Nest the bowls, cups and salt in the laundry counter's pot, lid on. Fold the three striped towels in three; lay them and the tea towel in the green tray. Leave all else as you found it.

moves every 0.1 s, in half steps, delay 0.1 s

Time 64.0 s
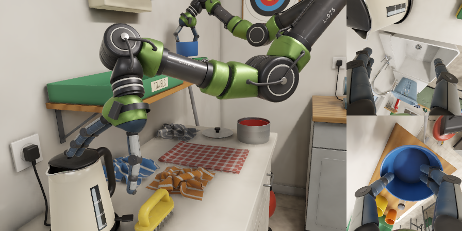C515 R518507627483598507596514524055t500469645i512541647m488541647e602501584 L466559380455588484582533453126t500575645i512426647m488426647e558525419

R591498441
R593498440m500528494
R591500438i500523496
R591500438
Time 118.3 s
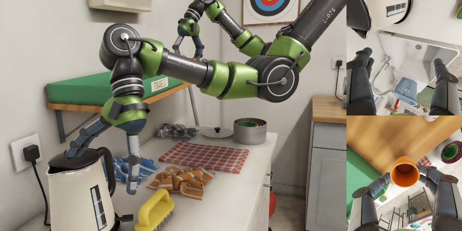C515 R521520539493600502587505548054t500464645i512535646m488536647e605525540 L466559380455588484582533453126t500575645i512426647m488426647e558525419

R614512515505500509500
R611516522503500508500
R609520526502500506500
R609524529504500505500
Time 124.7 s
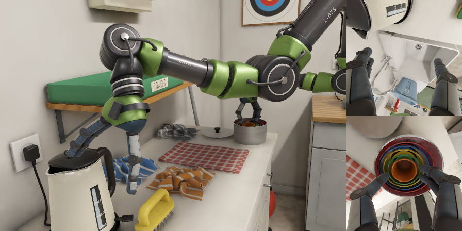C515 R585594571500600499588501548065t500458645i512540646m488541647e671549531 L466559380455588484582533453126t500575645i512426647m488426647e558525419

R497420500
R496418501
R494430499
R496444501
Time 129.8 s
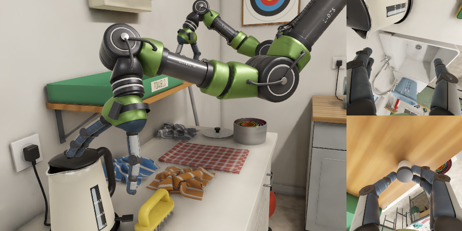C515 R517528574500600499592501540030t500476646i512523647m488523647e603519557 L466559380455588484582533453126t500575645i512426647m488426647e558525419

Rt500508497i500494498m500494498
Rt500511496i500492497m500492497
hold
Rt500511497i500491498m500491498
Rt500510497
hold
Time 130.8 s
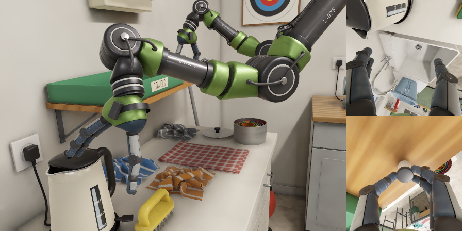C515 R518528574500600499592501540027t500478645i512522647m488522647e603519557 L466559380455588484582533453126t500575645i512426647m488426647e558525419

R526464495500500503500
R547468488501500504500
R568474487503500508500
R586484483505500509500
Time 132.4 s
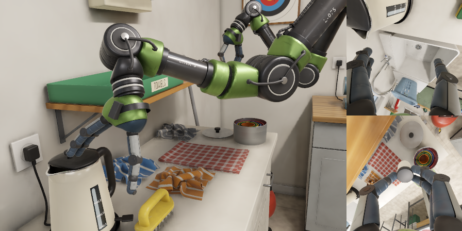C515 R565534566486599506591510541027t500478645i512522647m488522647e643545546 L466559380455588484582533453126t500575645i512426647m488426647e558525419

R558590513495500491500
R556590512495500491500
R556590512495500491500
R550590512497500492500
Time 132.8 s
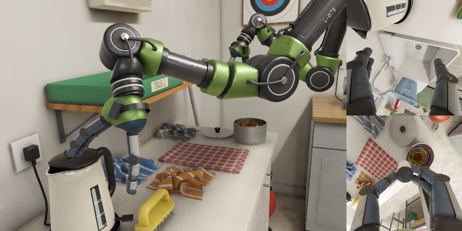C515 R572546568491600503591507540027t500478645i512522647m488522647e652547542 L466559380455588484582533453126t500575645i512426647m488426647e558525419

R546590513497500492500
R539590510498500494500
R530590509498500494500
R526590507498500494500
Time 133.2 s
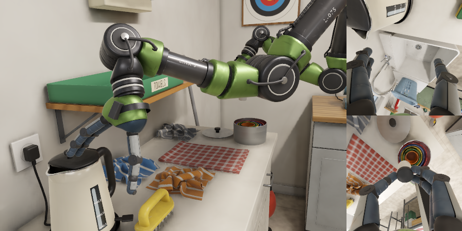C515 R580562569495600501591504540027t500478645i512522647m488522647e664549536 L466559380455588484582533453126t500575645i512426647m488426647e558525419

R521588507498500494500
R521588507
R521586507499500496500
R518574506
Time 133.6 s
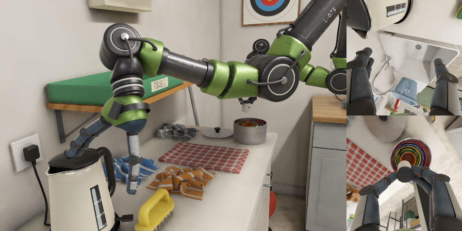C515 R583576570498600500591502540027t500478645i512522647m488522647e669549533 L466559380455588484582533453126t500575645i512426647m488426647e558525419

R514558504
R510536503499500498500
hold
hold
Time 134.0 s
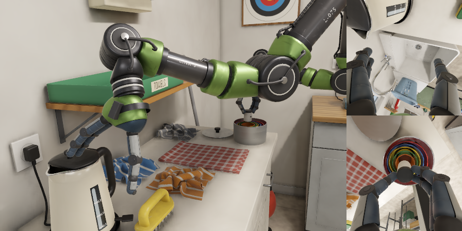C515 R584584571499600499592501540027t500478645i512522647m488522647e671549532 L466559380455588484582533453126t500575645i512426647m488426647e558525419

hold
Rt500509498i500490497m500491497
hold
hold
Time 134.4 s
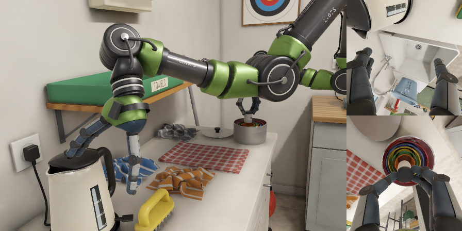C515 R584585571500600499592500540027t500478645i512522647m488522647e671549531 L466559380455588484582533453126t500575645i512426647m488426647e558525419

R504504502
R504512502
R504522502
R503530500
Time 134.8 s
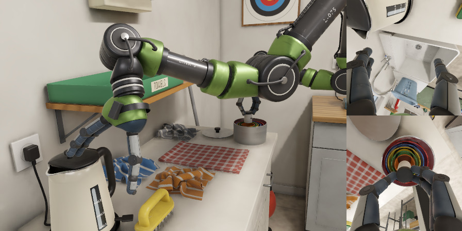C515 R584586571500600499592500540027t500477645i512522647m488521646e671549531 L466559380455588484582533453126t500575645i512426647m488426647e558525419

R503534500
R504536502
R504536502
R504536502
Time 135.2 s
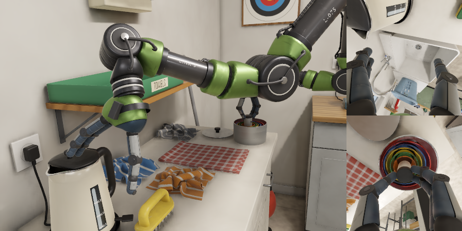C515 R584592571500600499592500540027t500477645i512522647m488521646e672549531 L466559380455588484582533453126t500575645i512426647m488426647e558525419

R503530500
R501524502
R503514500
hold
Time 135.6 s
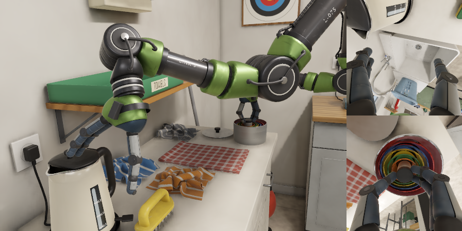C515 R585596571500600499592500540027t500477645i512522647m488521646e672548530 L466559380455588484582533453126t500575645i512426647m488426647e558525419

hold
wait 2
Rt500505499i500496499m500496499
Rt500501500i500499500m500499500
Rt500498500i500502500m500502500
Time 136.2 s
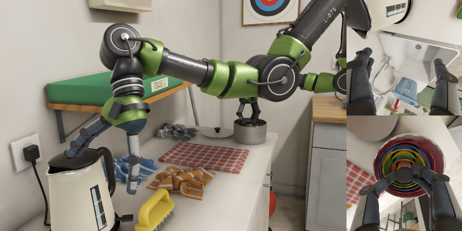C515 R585597571500600499592501540028t500476646i512522647m488521646e673548530 L466559380455588484582533453126t500575645i512426647m488426647e558525419

Rt500497500i500503500m500503500
Rt500496500i500504500m500504500
Ri500504500m500504500
hold
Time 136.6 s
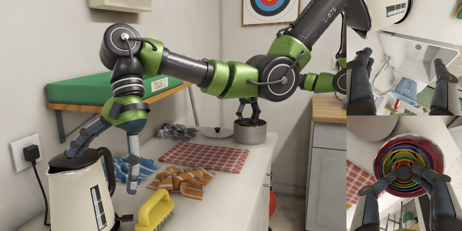C515 R585597571500600499592501540035t500473646i512525647m488525647e673548530 L466559380455588484582533453126t500575645i512426647m488426647e558525419

hold
hold
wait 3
R501484502t500494500i500506500m500506500
R498468504501500502500
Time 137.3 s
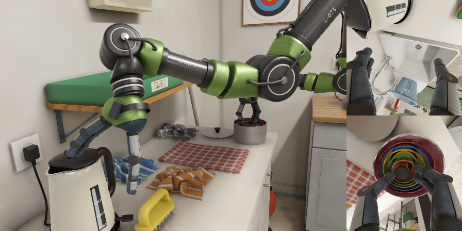C515 R585597571500600499592500540040t500471646i512528647m488528647e673548530 L466559380455588484582533453126t500575645i512426647m488426647e558525419

R484452515505498503500
R467446526511494507500
R453450537516490508500
R442458546517490509500
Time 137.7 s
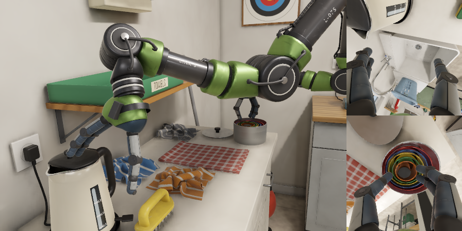C515 R582590573498600502591501542049t500466646i512533647m488533647e671549532 L466559380455588484582533453126t500575645i512426647m488426647e558525419

R436478551517490509500
R434498555515490509500
R437522555513490507500
R438536554511490507500
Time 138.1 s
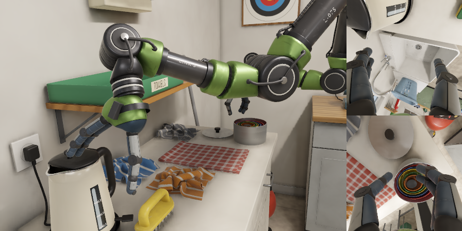C515 R571587581493599511588501547050t500466646i512533647m488533647e663549537 L466559380455588484582533453126t500575645i512426647m488426647e558525419

R441544554509492505500
R444544552507492505500
R451538544505494503500
R463530534505494503500
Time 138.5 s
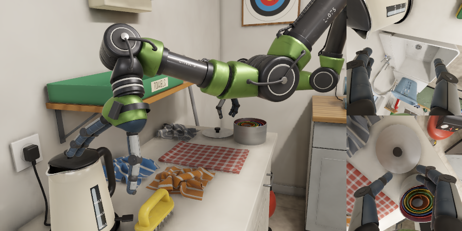C515 R561594591490598515586500551050t500466646i512533647m488533647e653547543 L466559380455588484582533453126t500575645i512426647m488426647e558525419

R478518520
hold
R498502504
hold
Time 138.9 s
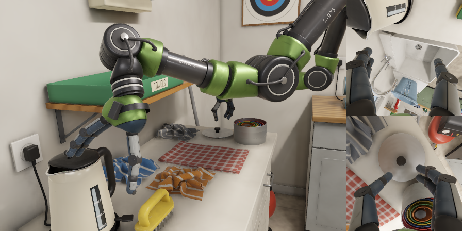C515 R558597593489598517585500553050t500466646i512533647m488533647e651547545 L466559380455588484582533453126t500575645i512426647m488426647e558525419

hold
hold
R499508506t500501500i500499500m500499500
R496518508t500505499i500496499m500497499
R491530512t500501500i500499500m500499500
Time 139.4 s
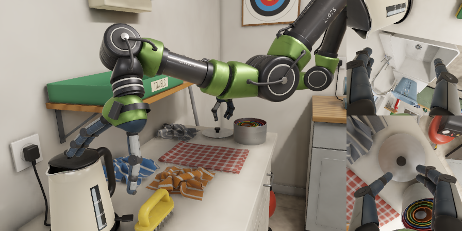C515 R557597593489598517585500553049t500466646i512533647m488533647e651547545 L466559380455588484582533453126t500575645i512426647m488426647e558525419

R487540513t500505499i500496499m500496499
R486546514t500499500i500500501m500500501
R484548515i500500501
R487544513i500501500m500501500
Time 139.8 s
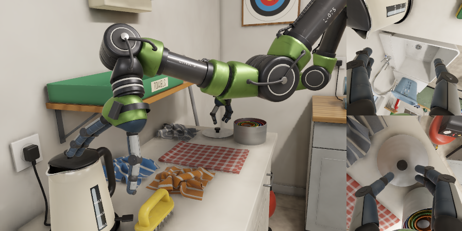C515 R555603595489598517585500553043t500470645i512530646m488530646e649546547 L466559380455588484582533453126t500575645i512426647m488426647e558525419

R490540510
R495534507
R497528505
R500522503
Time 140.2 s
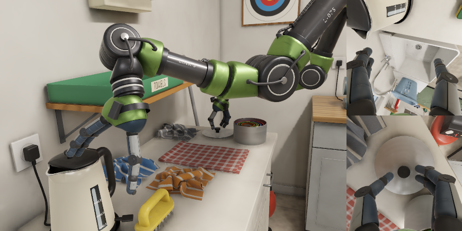C515 R553610597489598517585500553046t500468645i512531646m488531646e646545549 L466559380455588484582533453126t500575645i512426647m488426647e558525419

R501516502
R501510502
hold
hold
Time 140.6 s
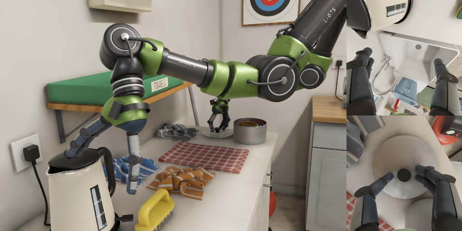C515 R553613597489598517585500553046t500468645i512531646m488531646e645545549 L466559380455588484582533453126t500575645i512426647m488426647e558525419

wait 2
Rt500505500i500495500m500496500
hold
Rm500496500
Rt500505500i500495500m500496500
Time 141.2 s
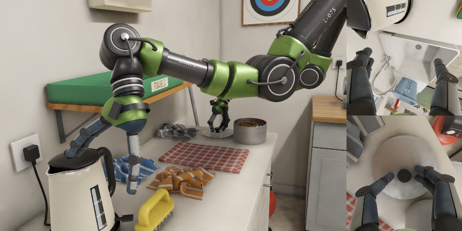C515 R553613597489598517585500553040t500471645i512528646m488529646e645545549 L466559380455588484582533453126t500575645i512426647m488426647e558525419

Rt500505500i500496500m500496500
Ri500496500m500496500
Rt500505500i500496500m500496500
Rt500504500i500496500m500496500
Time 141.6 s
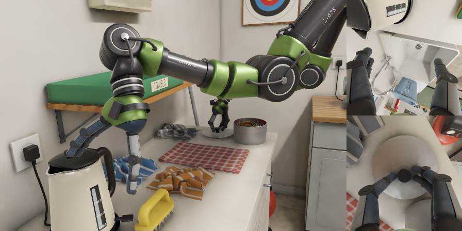C515 R553613597489598517585500553029t500477645i512523646m488524646e645545549 L466559380455588484582533453126t500575645i512426647m488426647e558525419

Rt500502500i500496500m500496500
Rt500499500i500496500m500496500
Ri500495500m500496500
Rt500506498i500496499m500497499
Rt500519493i500490496m500490496
Rt500529487i500483493m500482493
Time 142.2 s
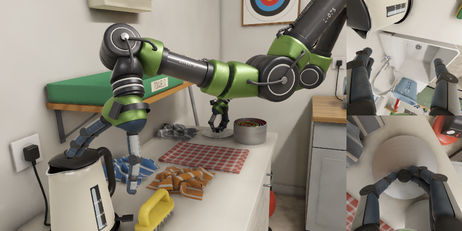C515 R553613597489598517585500553024t500478645i512518647m488519646e645545549 L466559380455588484582533453126t500575645i512426647m488426647e558525419

Rt500529486i500480491m500480492
Ri500478491m500479492
Rt500526487m500478491
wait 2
R503494500
R504490499
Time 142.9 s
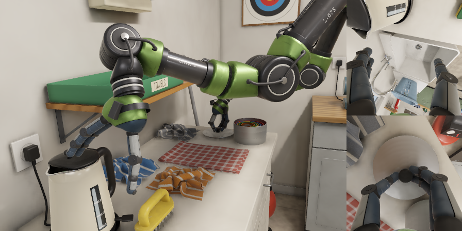C515 R553613597489598517585500553019t500482644i512518646m488519646e645545549 L466559380455588484582533453126t500575645i512426647m488426647e558525419

R504484499
R504478499
R504476499
R504474499
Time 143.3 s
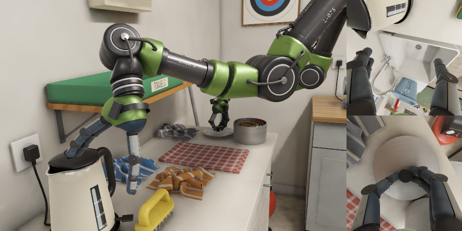C515 R553610597489598517585501553019t500482644i512518646m488519646e646545549 L466559380455588484582533453126t500575645i512426647m488426647e558525419

R504478499
R503480500
hold
hold
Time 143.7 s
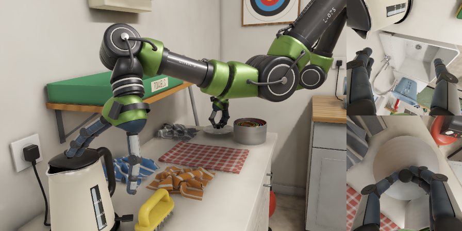C515 R553608597489598517585500553019t500482644i512518646m488519646e646545548 L466559380455588484582533453126t500575645i512426647m488426647e558525419

hold
hold
R503486500
R503474500
R503456500
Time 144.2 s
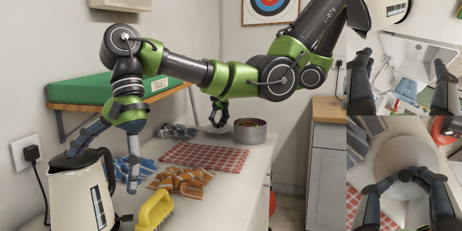C515 R553607597489598517585500553019t500482644i512518646m488519646e646545548 L466559380455588484582533453126t500575645i512426647m488426647e558525419

R504446499
R504436499
R504434499
R504432499
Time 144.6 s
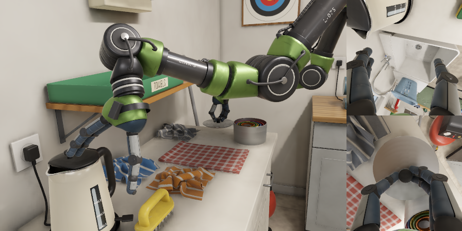C515 R553599597489598517585501553019t500482644i512518646m488519646e647545548 L466559380455588484582533453126t500575645i512426647m488426647e558525419

R507432499
R517436492
R531444481
R548462467
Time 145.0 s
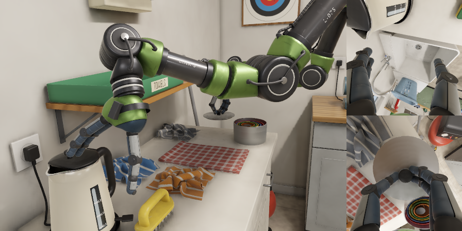C515 R554589596489598517585501553019t500482644i512518646m488519646e647545548 L466559380455588484582533453126t500575645i512426647m488426647e558525419

R561476457t500525488i500477490
R570488450
R573494447
R575496446
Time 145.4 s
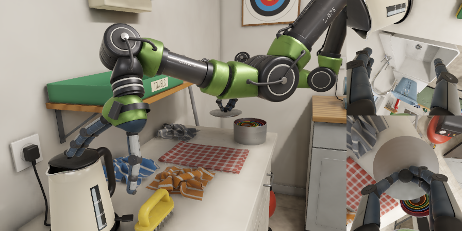C515 R563585589489598517585501553019t500482644i512518646m488519646e654547543 L466559380455588484582533453126t500575645i512426647m488426647e558525419

R575498446
R573498447
R573498447
R567500452
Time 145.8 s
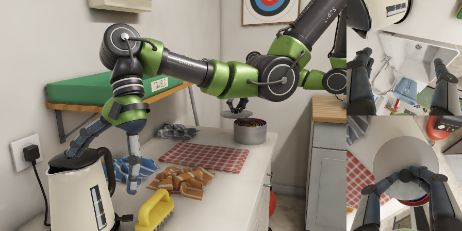C515 R575585580489598517585501553019t500482644i512518646m488519646e668549534 L466559380455588484582533453126t500575645i512426647m488426647e558525419

R562504456
R551510465
R543514471
R532512480
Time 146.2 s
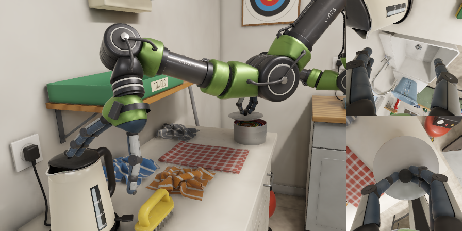C515 R583586574489598517585500553019t500482644i512518646m488519646e675548529 L466559380455588484582533453126t500575645i512426647m488426647e558525419

R524510486
R515506490
hold
hold
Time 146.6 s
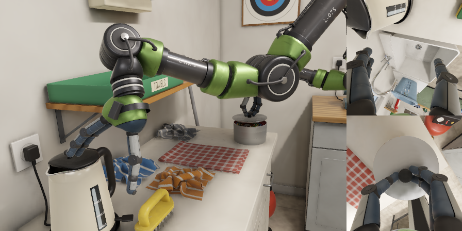C515 R586588571489598517585500553019t500482644i512518646m488519646e680547526 L466559380455588484582533453126t500575645i512426647m488426647e558525419

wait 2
R504500502
R504502502
R504506502
R504510502
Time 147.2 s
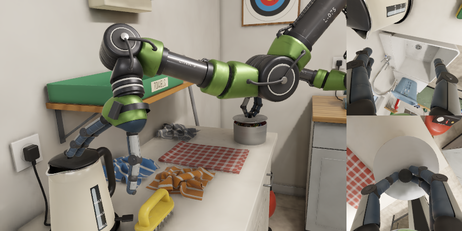C515 R586588571489598517585500553019t500482644i512518646m488519646e680547526 L466559380455588484582533453126t500575645i512426647m488426647e558525419

R504512502
R504514502
R504514502
R503514500
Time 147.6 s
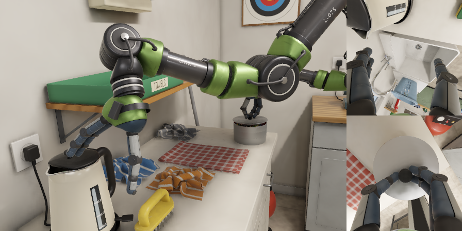C515 R586591571489598517585500553019t500482644i512518646m488519646e681547526 L466559380455588484582533453126t500575645i512426647m488426647e558525419

R503512500
R503512500
R503510500
R502508503
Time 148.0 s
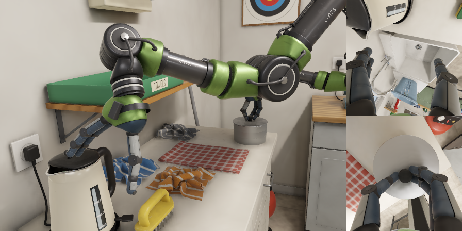C515 R586592571489598517585500553019t500482644i512518646m488519646e681547526 L466559380455588484582533453126t500575645i512426647m488426647e558525419

R502506503
R502506503
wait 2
R502508503
R502510503
R502512503
R502514503
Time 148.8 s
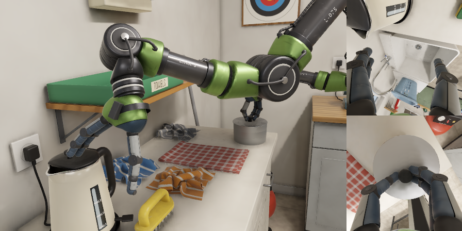C515 R586593571489598517585501553019t500482644i512518646m488519646e681547526 L466559380455588484582533453126t500575645i512426647m488426647e558525419

Rt500524489
hold
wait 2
R504506502t500512496i500488496m500489496
R504500502t500501500i500499500m500499500
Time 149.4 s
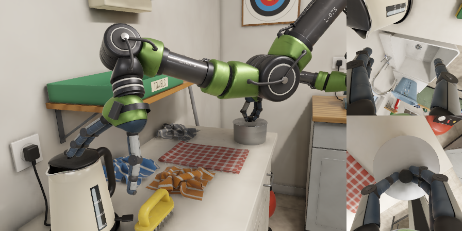C515 R586593571488598517585501553019t500482644i512519646m488519646e681547525 L466559380455588484582533453126t500575645i512426647m488426647e558525419

R504498502t500498500i500501500m500501500
R502494503t500498500i500502500m500503500
Rt500497500i500503500m500503500
Rt500492500i500508500m500508500
Rt500485501i500512501m500513500
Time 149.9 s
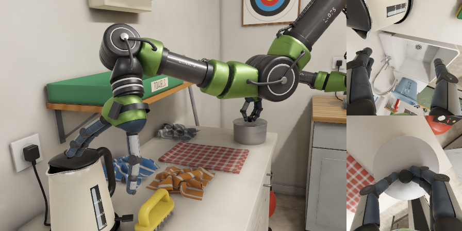C515 R586593571489598517585500553025t500479644i512521646m488522647e681547526 L466559380455588484582533453126t500575645i512426647m488426647e558525419

Rt500488501
R503496500t500493501m500507500
R503494500m500502500
R504484502
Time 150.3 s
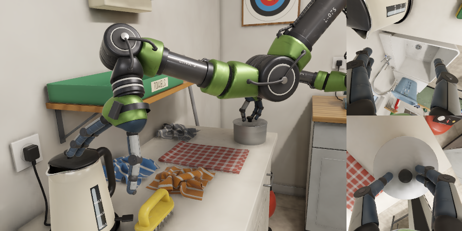C515 R586592571489598517585500553049t500466645i512532647m488534647e681547526 L466559380455588484582533453126t500575645i512426647m488426647e558525419

R504472502
R504456502
R503442500
R503436500
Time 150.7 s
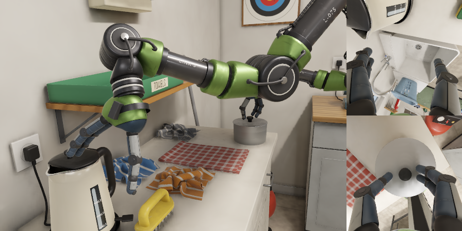C515 R586588571489598517585500553050t500466645i512532647m488534647e680547526 L466559380455588484582533453126t500575645i512426647m488426647e558525419

R501438502
R501454502
hold
hold
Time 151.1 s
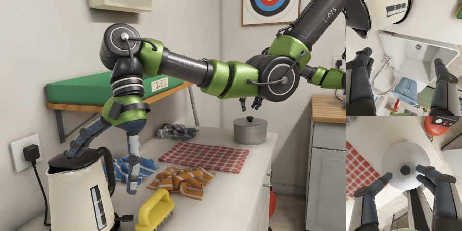C515 R586579571489598517585500553050t500466645i512532647m488534647e679548527 L466559380455588484582533453126t500575645i512426647m488426647e558525419

hold
hold
hold
R503498498t500502500i500498500m500498500 L515512516502496503500t500492500i500509500m500509500
R501498494497502500500t500508499i500494499m500494499 L526530533503490508500t500488500i500512500m500512500
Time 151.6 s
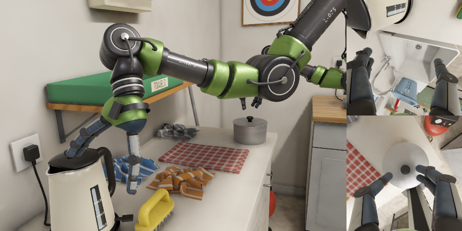C515 R586578571489598517585500553050t500466645i512532647m488534647e678548527 L466559380455588484582533453126t500575645i512426647m488426647e558525419

R499498488t500503500i500497500m500498500 L543554558507484512500t500488500i500511500m500511500
R498498484497502500500t500499500i500500499m500499500 L554568575508478517500t500489499i500511499m500511499
R497500480496502498500t500497500i500502500 L565574589511474517500t500489500i500511500m500511500
R495500478t500498500 L571574597511472517500t500489500i500511500m500511500
